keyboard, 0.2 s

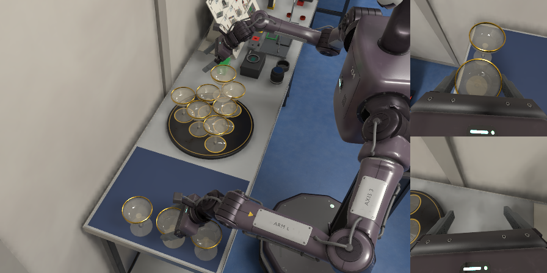R 12 1082 1337, -69 72 3, 4 0 100, 110. L -98 1075 569, -65 74 15, 23 0 97, 90. Camera 1178, 0 76 64, 100 -1 0

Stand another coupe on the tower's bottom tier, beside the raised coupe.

L> d1 r17 w6 x10
